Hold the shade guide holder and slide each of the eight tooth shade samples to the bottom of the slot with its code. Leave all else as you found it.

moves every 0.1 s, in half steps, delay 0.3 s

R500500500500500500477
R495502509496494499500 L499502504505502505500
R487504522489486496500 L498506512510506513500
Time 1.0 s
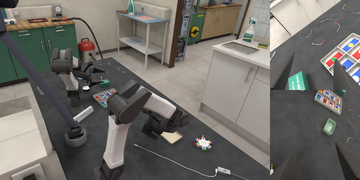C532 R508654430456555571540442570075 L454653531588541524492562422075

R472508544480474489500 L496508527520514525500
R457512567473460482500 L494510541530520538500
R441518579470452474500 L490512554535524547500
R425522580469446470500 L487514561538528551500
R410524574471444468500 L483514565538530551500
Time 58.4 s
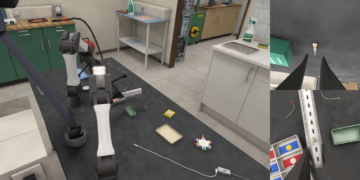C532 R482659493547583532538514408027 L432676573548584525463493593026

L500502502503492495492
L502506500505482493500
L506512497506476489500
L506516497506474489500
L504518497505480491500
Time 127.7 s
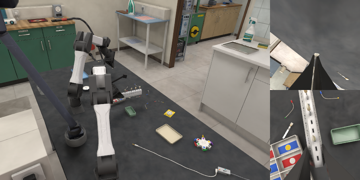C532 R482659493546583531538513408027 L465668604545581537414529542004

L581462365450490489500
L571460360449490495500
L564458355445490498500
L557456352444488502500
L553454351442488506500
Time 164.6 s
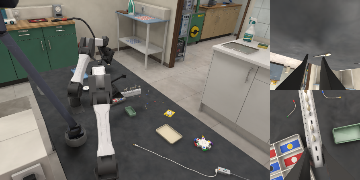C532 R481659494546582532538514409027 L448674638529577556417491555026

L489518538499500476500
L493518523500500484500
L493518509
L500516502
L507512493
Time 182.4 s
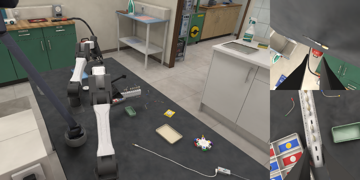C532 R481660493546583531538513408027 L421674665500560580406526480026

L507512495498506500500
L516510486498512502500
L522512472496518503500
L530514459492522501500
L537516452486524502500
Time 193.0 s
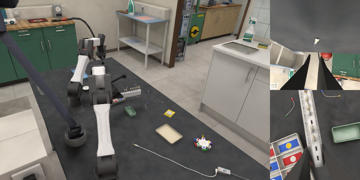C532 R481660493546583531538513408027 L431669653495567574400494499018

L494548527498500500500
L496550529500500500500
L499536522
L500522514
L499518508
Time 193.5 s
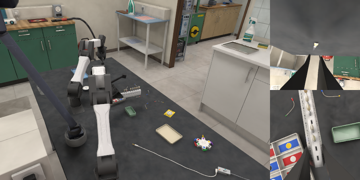C532 R481660493546583531538513408027 L431673655495567574400493499018

hold
hold
hold
L499506496498502500488
hold
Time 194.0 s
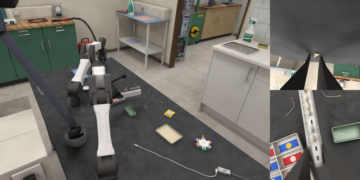C532 R481660493546583531538513408027 L431678659495567574400494499018

hold
hold
hold
hold
L499492490496500503500
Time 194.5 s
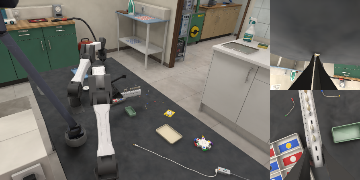C532 R481660493546583531538513408027 L431677659496566575400494499004

L502478486496500501500
L522468472493502497500
L551462460493504491500
L584468439485506482500
L611474417480510477500
L624474405476510473500
L623474399474510473500
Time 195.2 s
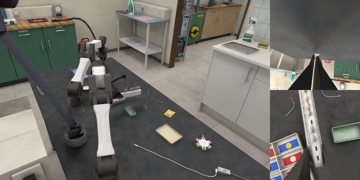C532 R481660493546583531538513408027 L437672654499570572400497501004

L620476392472508474500
L614478380470508476500
L603480376471508478500
L595480375469506478500
L591480374465504481500
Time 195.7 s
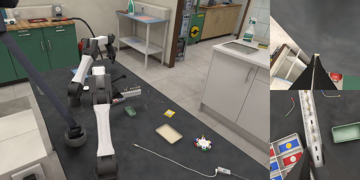C532 R481660493546583531538513408027 L465667631519581556402519507004

L588480370463504483500
L577480363461504485500
L568476355462502487500
L557472350460500490500
L551466349458500492500
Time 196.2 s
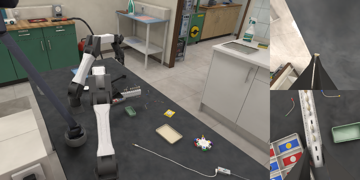C532 R481660493546583531538513408027 L485663605533588535406534505004

L543466352459500494500
L535466351457500496500
L528468348455498498500
L522466347456498502500
L512464345454496507500
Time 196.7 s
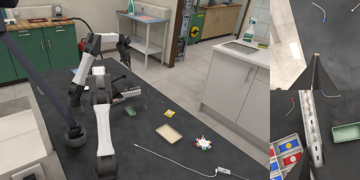C532 R481660493546583531538513408027 L498657572541591506409541494004

L502464344455496509500
L489464342453496513500
L481466341454496517500
L474470346455494521500
L469476355457494522500
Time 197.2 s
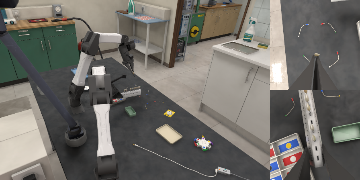C532 R481660493546583531538513408027 L503649533538588471408532477004

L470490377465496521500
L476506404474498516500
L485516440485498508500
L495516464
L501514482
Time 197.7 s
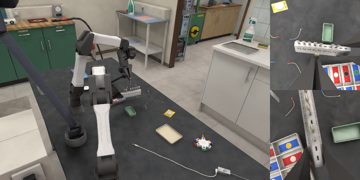C532 R481660493546583531538513408027 L497644500526579445406508467004

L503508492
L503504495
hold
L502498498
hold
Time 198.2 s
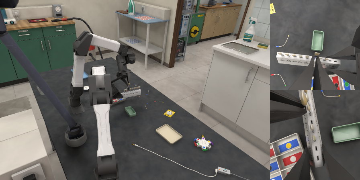C532 R481660493546583531538513408027 L496648494524577442406504466004

hold
L500500500492500497500
L500504502485500494500
L500506500481500493500
L500506500483500492500
L500504500487500494500
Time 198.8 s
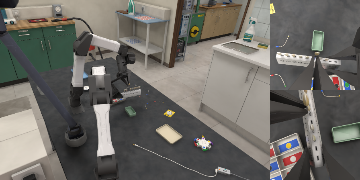C532 R481660493546583531538513408027 L496648494525576440406504466004

L502504500
L502504500
hold
hold
hold
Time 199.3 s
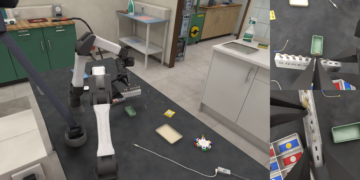C532 R481660493546583531538513408027 L496649494528569433406504466004

L500500498
L500500498498500500500
hold
L502500500
L502502500
L502506500
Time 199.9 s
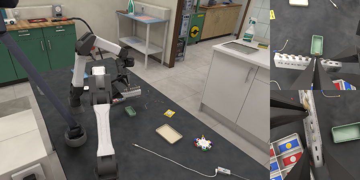C532 R481660493546583531538513408027 L495650494527568432406504466004

L502510500
L500510500
L500506500
hold
L502502500
hold
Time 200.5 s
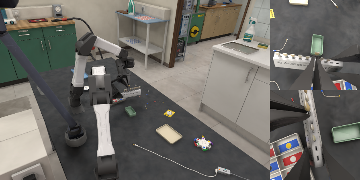C532 R481660493546583531538513408027 L495651494527568432406503466004

L500502500
L500508500
L498516502
L498524502
L496528501
L498526500
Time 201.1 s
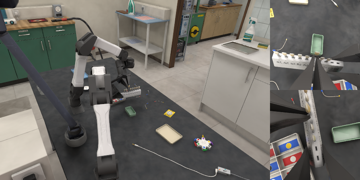C532 R481660493546583531538513408027 L495652494527568432406503466004

L498520500
L500512500500502500500
L498508500502502500500
hold
hold
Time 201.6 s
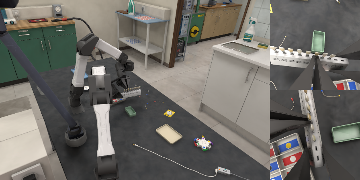C532 R481660493546583531538513408027 L495657494528568432406504465004

L500504502502500500506
L500500500500500500500
L498498500
L499494504
L494488511
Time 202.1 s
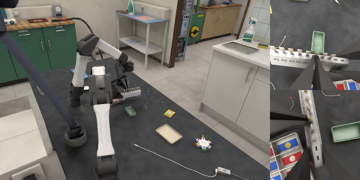C532 R480660493545584531538513408027 L495658494528567431406503465010

L489482522502502502500
L483478533
R504494501 L479476539504504501500
R500498488502506500500 L478482544514514496500
R496500470501514504500 L478488544525526490540
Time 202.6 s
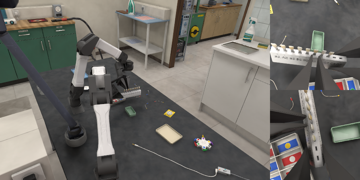C532 R481660493546583531538513408027 L494656496527567431406503465010

R490502447501524506500 L485504533534538487540
R487508427499532508500 L493516519540544484539
R486514405495540507500 L502524512542548482500
R486516389495548507500 L507524509544548481500
R482514379494554503500 L514524510544548481500
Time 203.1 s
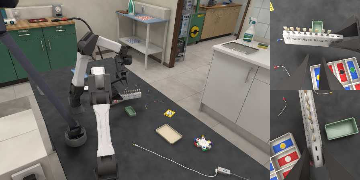C532 R479661486546585526528513405027 L490653505520577439402513484047

R480514378496554501500 L520522511544548483500
R484534389495550497500 L526518512544546481500
R488556405497542494500 L530516514544546481500
R495562436499526494500 L534512513544548481500
R499554468499512496500 L538504513546548481500
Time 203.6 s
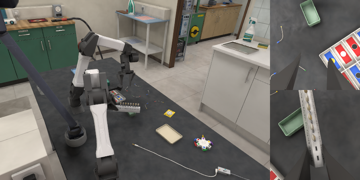C532 R475666460547588503489509401027 L492658507513592462407525528051

R503540490 L544500512546546481500
R503530495 L550496511546546481500
R502520498 L554488508546544481500
R502512498 L554482508546542481500
L549480505540536484500
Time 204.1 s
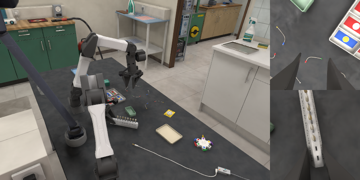C532 R473678450549587495474509404027 L501660510518598491429520567051

R500506500 L545478502534530485500
L535480501525522488500
L525484502517516491500
L514490502509508495500
L508494501506504497500
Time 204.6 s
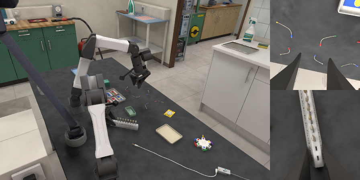C532 R474680450550586494474508404027 L511656511531594515453502588051

hold
hold
R498504500500502500525
hold
hold
